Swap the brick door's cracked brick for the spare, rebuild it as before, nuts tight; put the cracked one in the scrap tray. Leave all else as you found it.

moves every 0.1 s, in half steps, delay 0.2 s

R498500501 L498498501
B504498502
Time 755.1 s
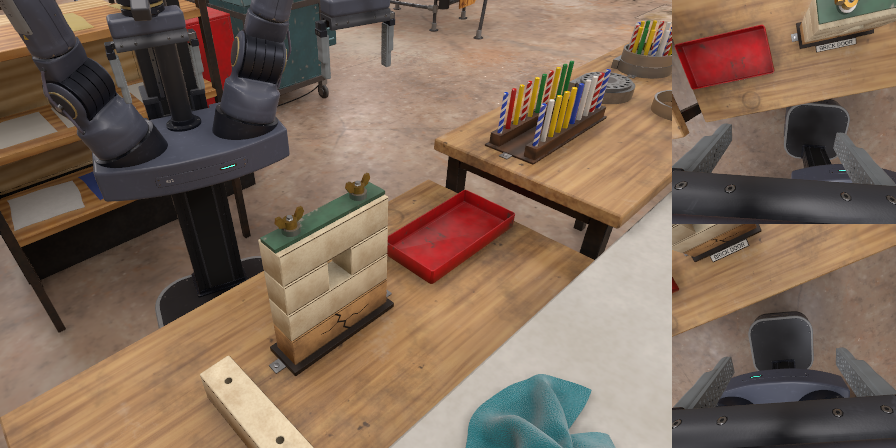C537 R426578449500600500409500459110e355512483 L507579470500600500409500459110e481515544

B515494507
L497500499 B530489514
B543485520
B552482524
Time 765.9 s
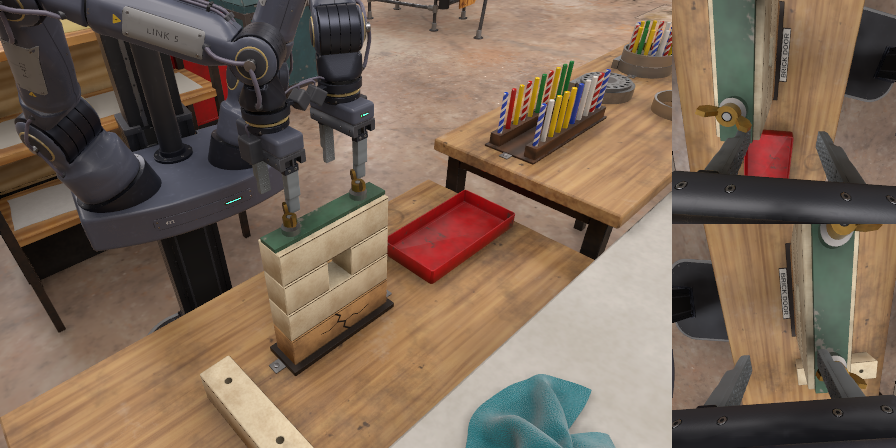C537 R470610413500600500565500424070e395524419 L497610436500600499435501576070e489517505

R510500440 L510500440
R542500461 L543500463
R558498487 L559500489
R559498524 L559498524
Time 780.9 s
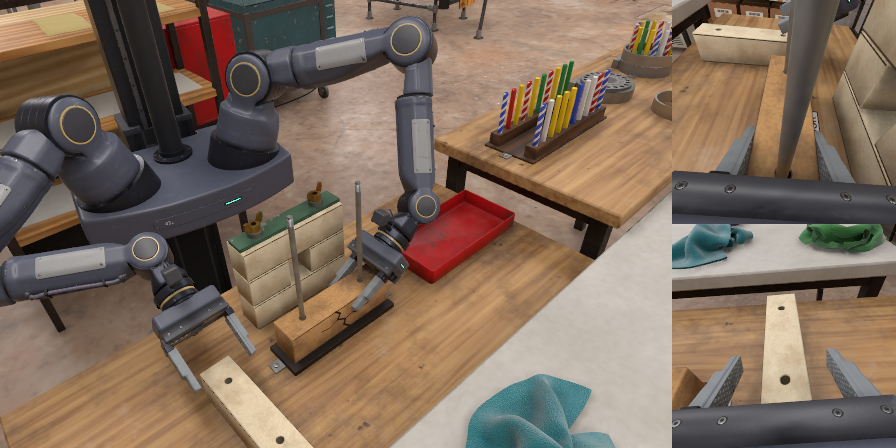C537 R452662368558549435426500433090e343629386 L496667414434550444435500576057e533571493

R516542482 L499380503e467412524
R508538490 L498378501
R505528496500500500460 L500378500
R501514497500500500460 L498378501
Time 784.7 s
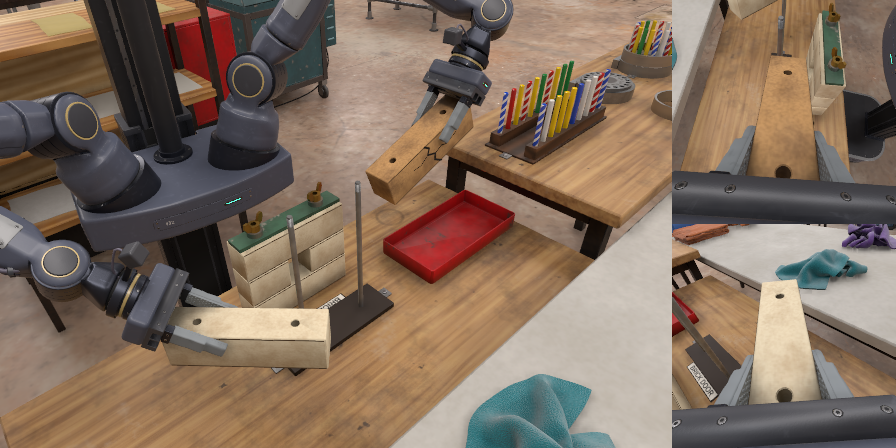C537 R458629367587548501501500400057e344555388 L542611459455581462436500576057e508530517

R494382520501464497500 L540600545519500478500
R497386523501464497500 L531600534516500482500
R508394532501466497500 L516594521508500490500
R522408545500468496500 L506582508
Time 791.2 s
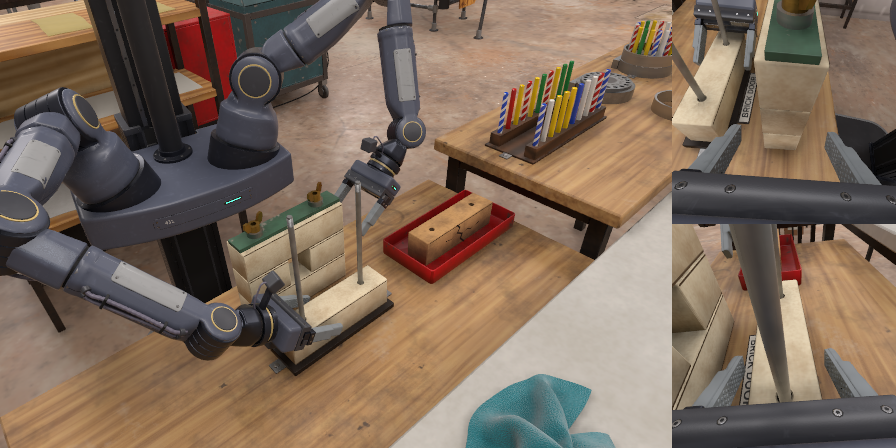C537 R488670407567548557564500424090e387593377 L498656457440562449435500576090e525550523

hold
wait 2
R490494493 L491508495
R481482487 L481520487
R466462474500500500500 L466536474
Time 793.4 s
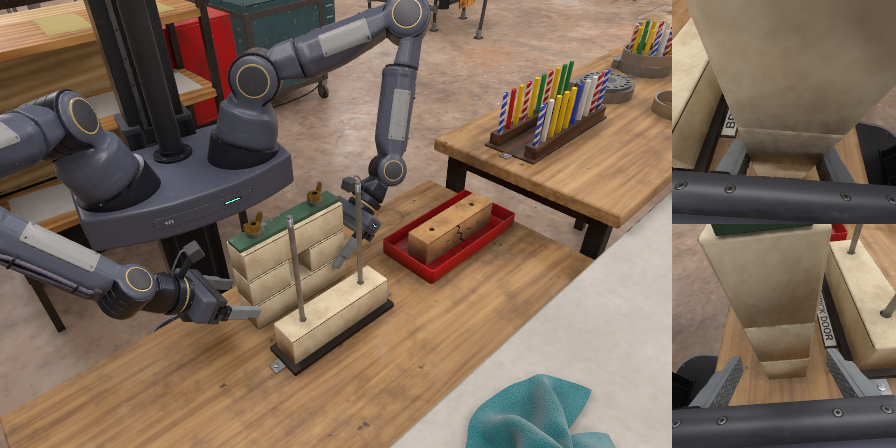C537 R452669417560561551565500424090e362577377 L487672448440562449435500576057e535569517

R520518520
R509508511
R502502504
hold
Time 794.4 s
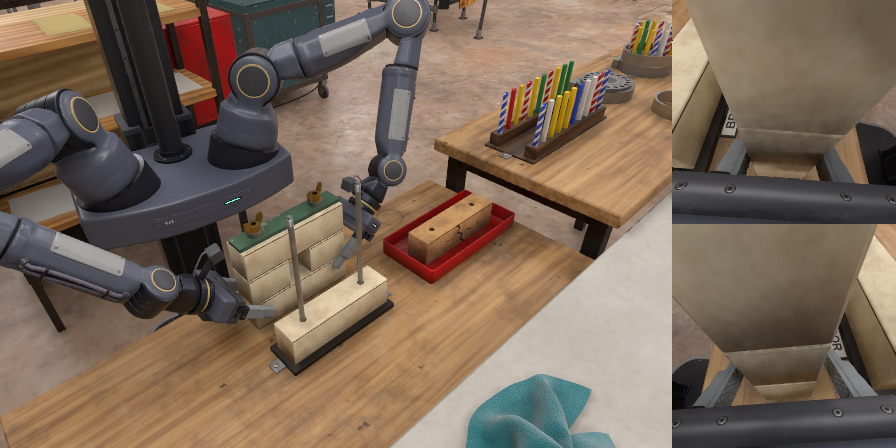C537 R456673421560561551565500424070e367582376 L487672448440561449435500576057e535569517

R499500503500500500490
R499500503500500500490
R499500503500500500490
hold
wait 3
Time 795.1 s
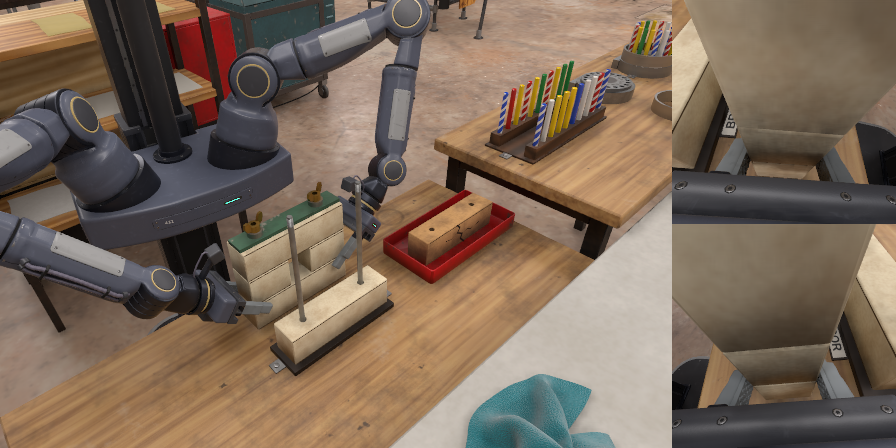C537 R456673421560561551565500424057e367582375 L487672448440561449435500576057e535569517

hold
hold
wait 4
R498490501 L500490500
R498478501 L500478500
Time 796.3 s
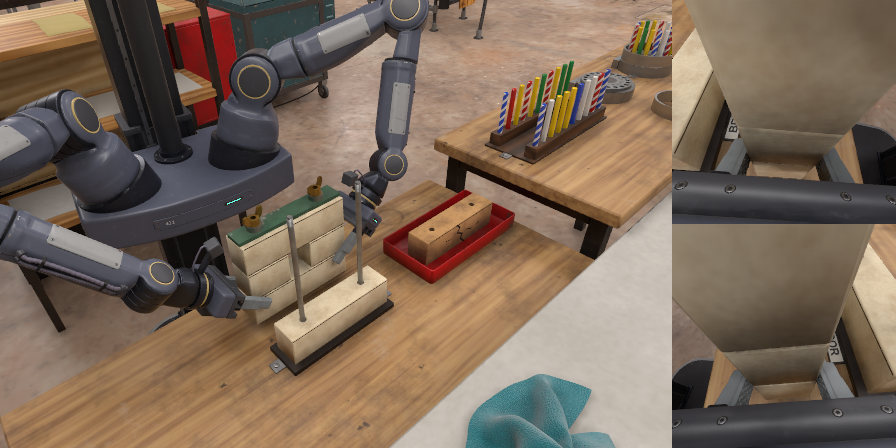C537 R456665421560561552565501424057e366575377 L487665448440561449435500576057e532562518

R497378499e487396543 L501380502
R496374500e479398551 L499376503
R496382500e478410554 L499382503
R497378497e477412561 L500378500
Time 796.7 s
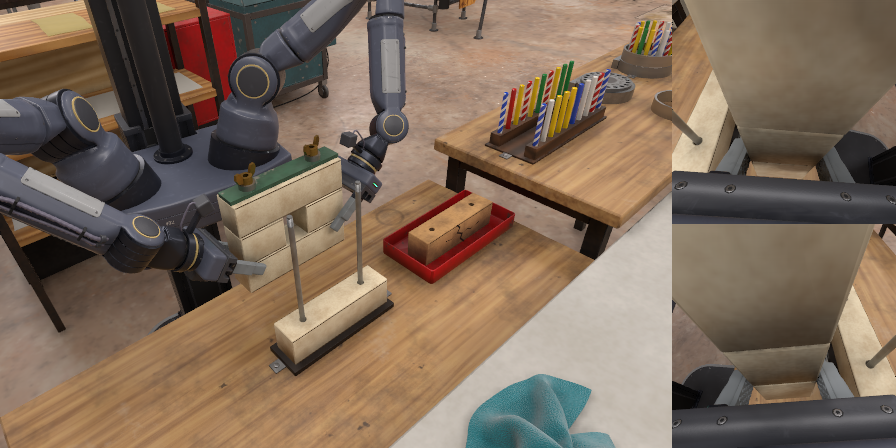C537 R456642421560561551565501424057e363554385 L487642448440561449435500576057e518540521

R497380497e479420565 L500380500
R497380499e477428565 L500380500
R497380499e475438566 L501382502
R498382496e481446564 L502382499
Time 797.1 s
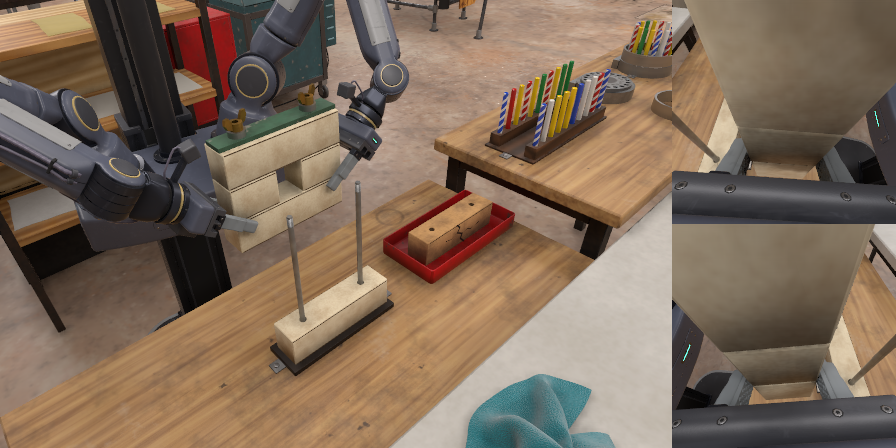C537 R456618421560561552565501424057e357536398 L487617448440561449435499576057e498523524

R507392486e492460550 L510392489
R521406473e505478526 L523406474
R539430451e524500496 L543432454
R553452437e540516473 L555452438
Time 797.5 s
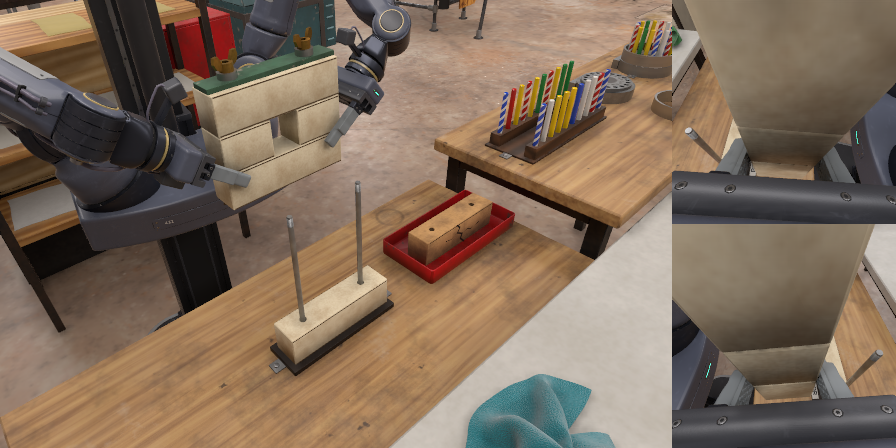C537 R458596418560561552565501424057e355527409 L489596445440561449435499576057e484516526

R559470427e552528459 L564472427499502498500
R559482427e555534457 L562484428
R548496441e551534462 L551498442
R535506456e541530468 L538506458
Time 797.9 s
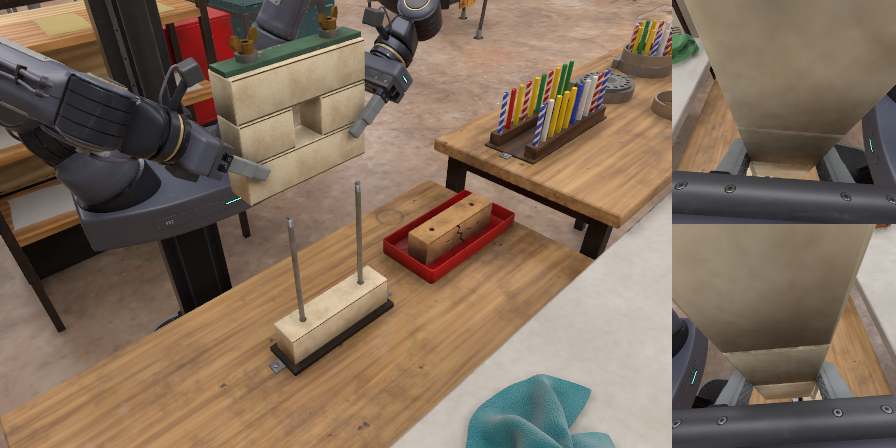C537 R470590404559562552565502424057e365532402 L502590431439561450436498576057e498522521

R519510474e528524479 L522512475
R509510485e516518486 L512512488
R502504495e509510491
L501498502
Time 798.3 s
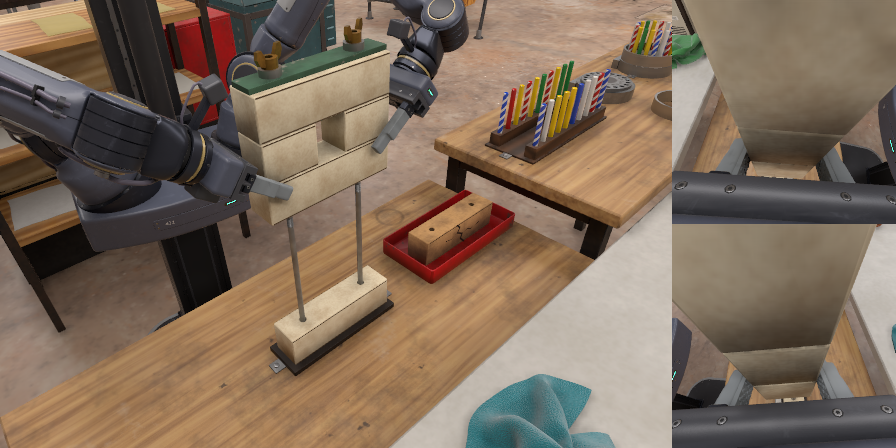C537 R476594397560562551565501424057e370537397 L507593424439561450436499576057e505527517

hold
hold
hold
R494502501 L496502502
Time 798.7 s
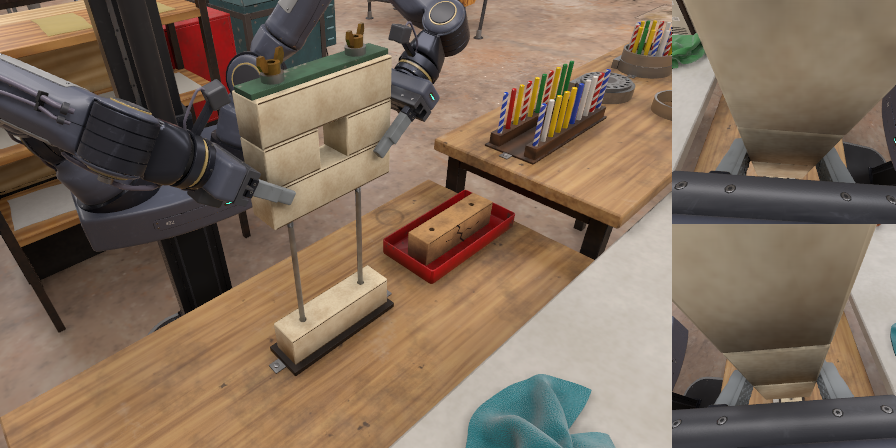C537 R476594397560562551565501424057e371537397 L508594424440561449435500576057e506527517

R494512501501500497500 L496512502
R494522501 L497522503
R496524500 L497524503
R496522500 L497524503
R496518500 L497518503
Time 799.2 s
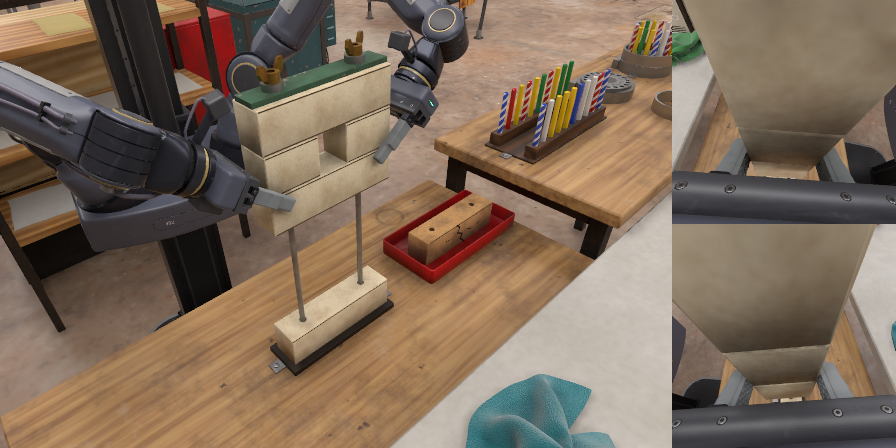C537 R476599397560562551565500424057e371539395 L508598424440562449436500577057e508529516

L499506503
R495496502
hold
hold
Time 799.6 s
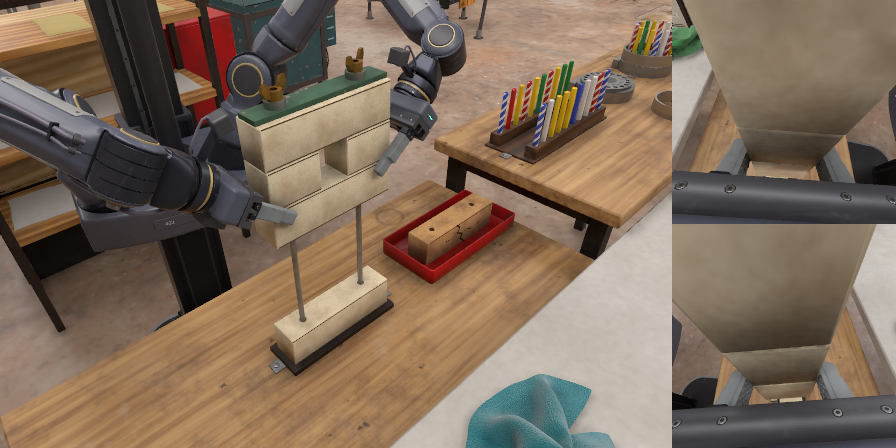C537 R476603397560562551565501424057e371540394 L508602423440562449436500576057e509530515

R496492500501498497500
hold
R496496500 L497498503
R496504502 L497504503
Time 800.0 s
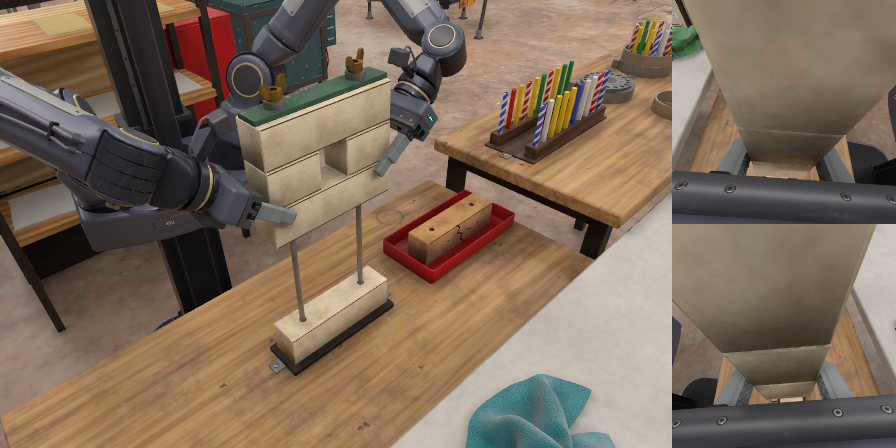C537 R476603397560562551565500424057e371540394 L508602424440562449436500577057e509530515

R496516502 L498518505
R496532500 L497532503
R496538500 L497540503
R496534500 L497534503
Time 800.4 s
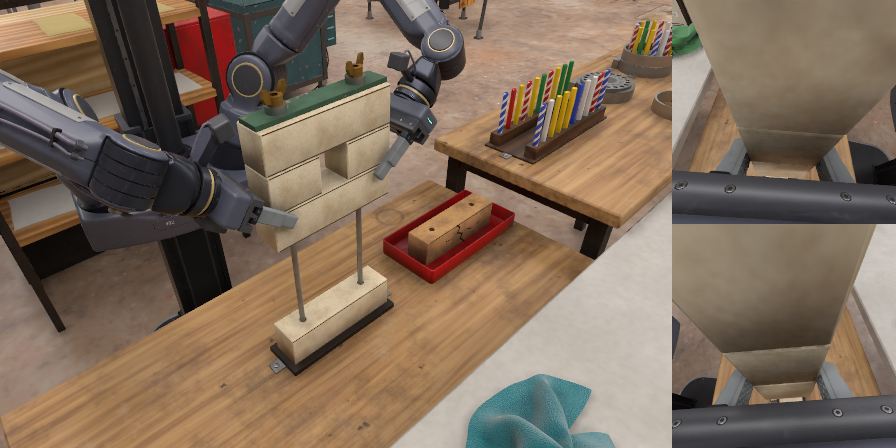C537 R476606397560562551565500424057e372542392 L508606424440562449435500576057e511532515

R496524502 L497526503
R494522501 L497522503
R496518502 L497520503
R496514500 L497516503
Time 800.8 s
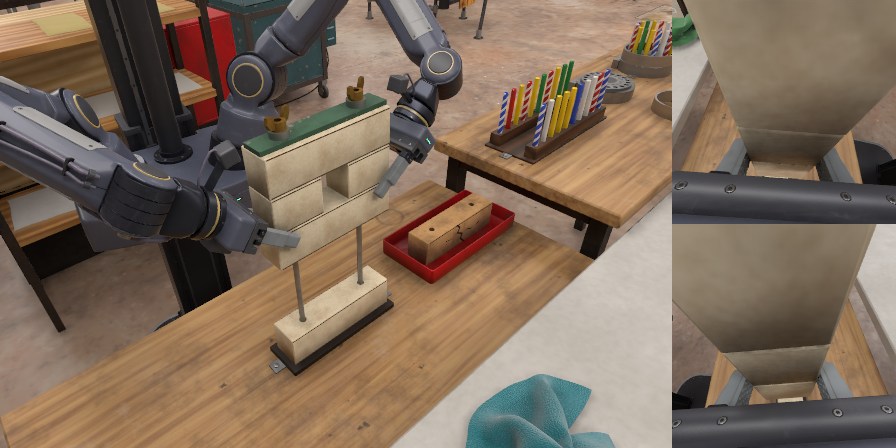C537 R476615397560562551565500424057e373546390 L508614424440562449435500576057e515535513

R496506500 L499508503
hold
hold
hold
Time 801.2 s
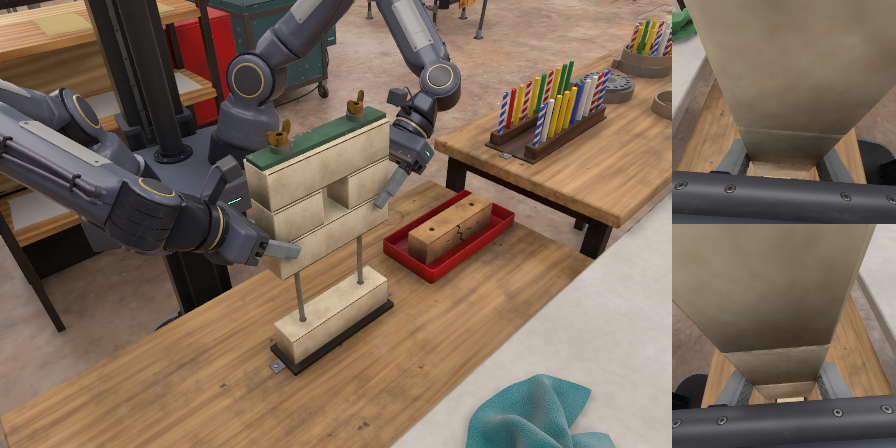C537 R476619397560562551565500424057e373548389 L508618424440562449435500576057e516537513

hold
R496500502 L498500505
R496510502 L498510505
R496524500 L497526503
R496534500 L499536503
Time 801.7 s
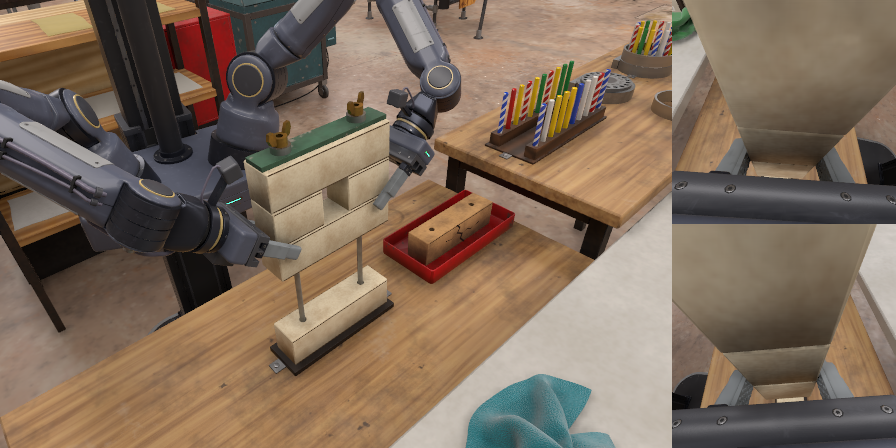C537 R476620397560561551565500424057e374549388 L508619424440562449435500576057e517538513

R496536500 L499538503
R496530502 L498532505
R496522500 L497524503
R496520500 L497520503
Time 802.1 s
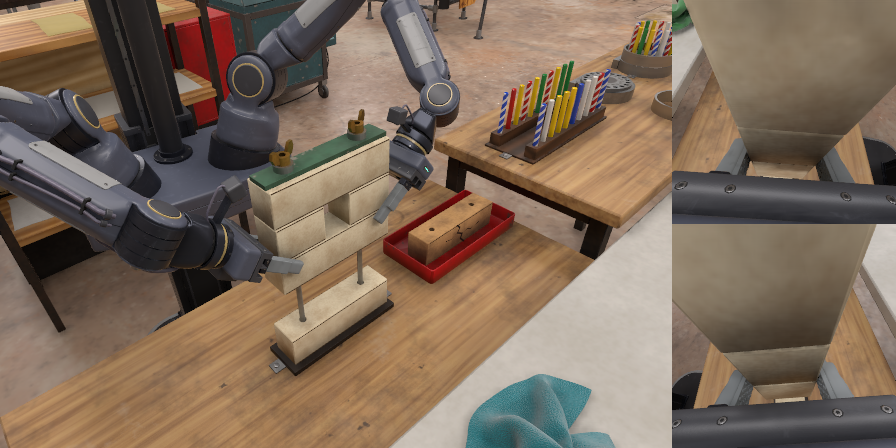C537 R476628397560562551565500424057e375554385 L508628424440562449435500576057e521543511

R496516500 L497516503
R496510500 L497512503
R496502500 L497504503
hold
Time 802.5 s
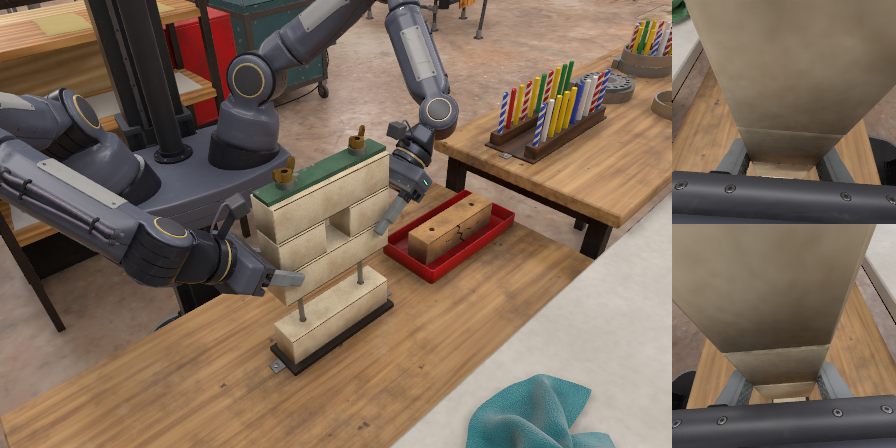C537 R476634397560562551565500424057e376557384 L508633424440562449435500576057e523546510

hold
hold
R496498500 L497500503
R496510500 L497512503
R496526502 L497528503
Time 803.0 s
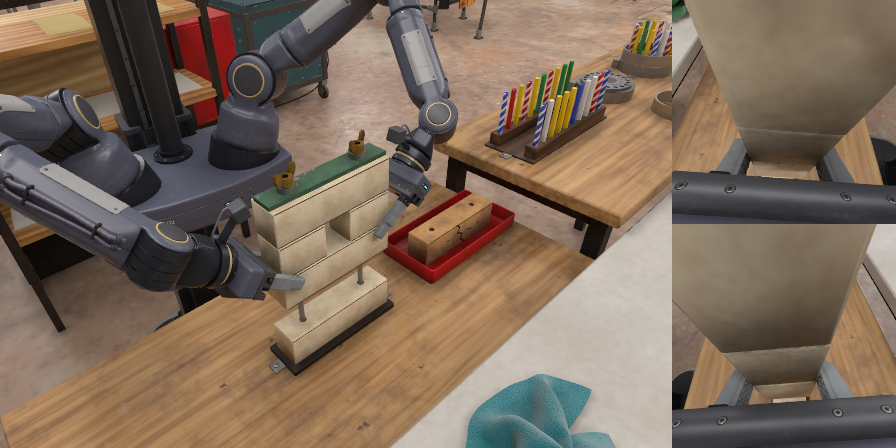C537 R476635397560562551565500424057e376557383 L508634424440562449435500576057e524546510

R496536502 L499536503
R496536502 L500536504
R496528500 L497528503
R496522500 L497524503
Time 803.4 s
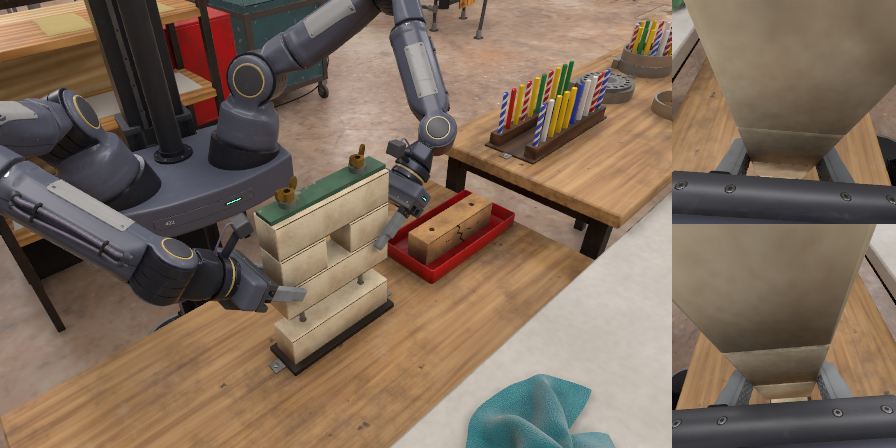C537 R476643397560561551565501424057e377563381 L508643424440562449435500576057e527552509

R496520500 L497522503
R496520500 L499522503
R496520500 L499522503
R496518500 L497518503
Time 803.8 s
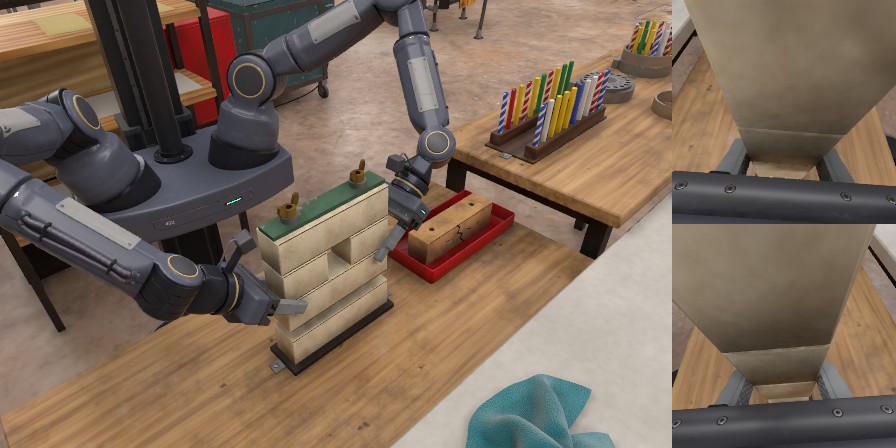C537 R476650397560562551565500424057e378567380 L508649424440562449435500576057e530557508

R496518502499500498533 L497518503500502500533
L496508502
hold
R498498501
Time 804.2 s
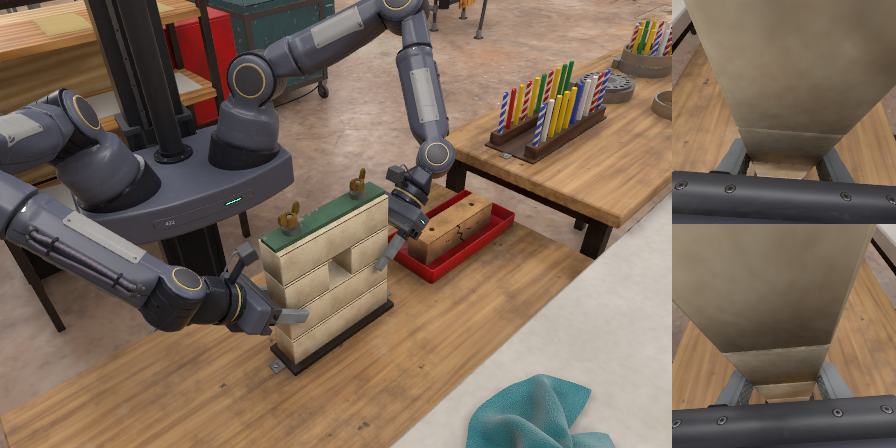C537 R476654397560562551565500424057e379571379 L508653424440561449435500576057e531560507

hold
hold
hold
hold
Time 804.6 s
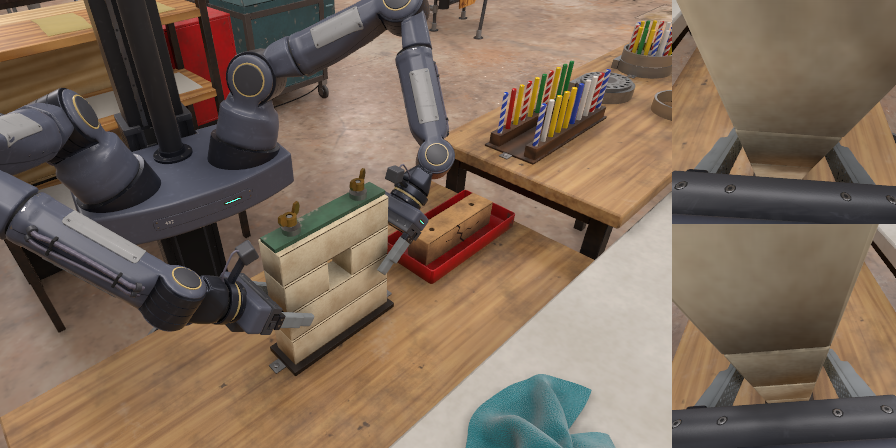C537 R476654397560561551565500424090e379571379 L507653424439561450436500577090e531560506

L499498503
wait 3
R491488495 L505488506
R483474488 L513474514
R473450479497500503500 L523450522502498495500
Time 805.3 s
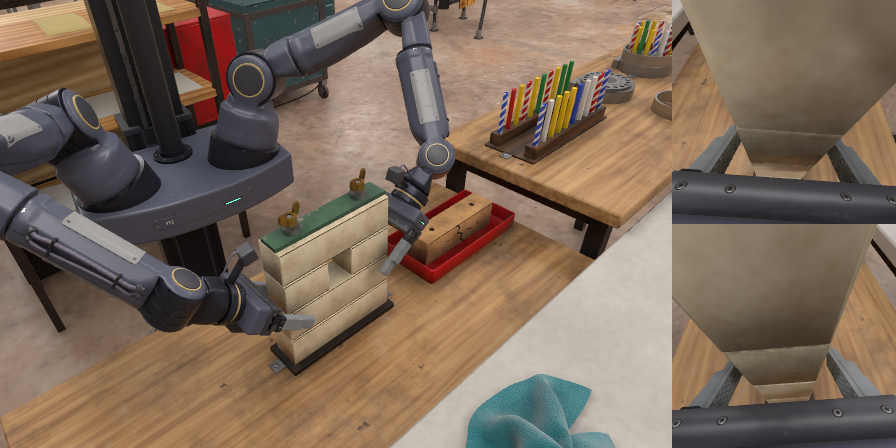C537 R476653397560561551565500424090e378570379 L508653424439562450436500577090e531560507

R464428474494500507500 L528430529505500491500
R466408478487500515500 L528408527513500485500
R472398482479500522500 L521398523521500478500
R479388488476500529500e520378579 L515390519526500471500
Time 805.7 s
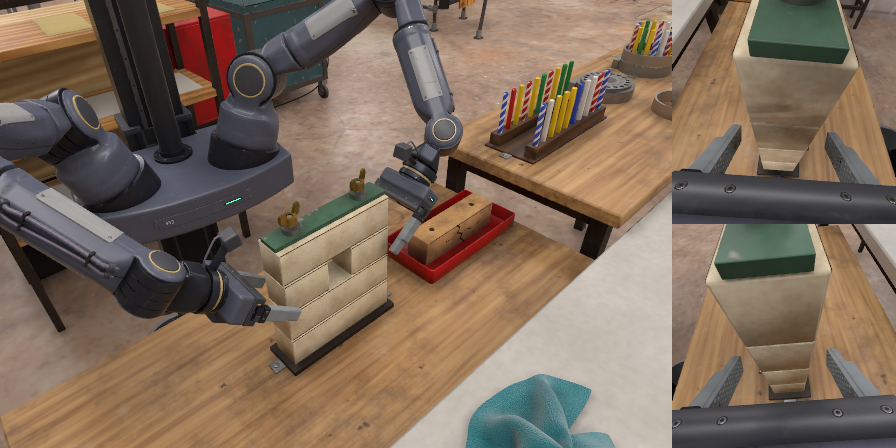C537 R470640392557567548565500424090e374557383 L514640429443567452436500577090e524547511

R480390489475500531500 L513392518525500469500
R482390489475500531500 L515392518525500469500
R482394490475500531480 L511394515526498471480
R492408501474500529500 L499410507526498471500
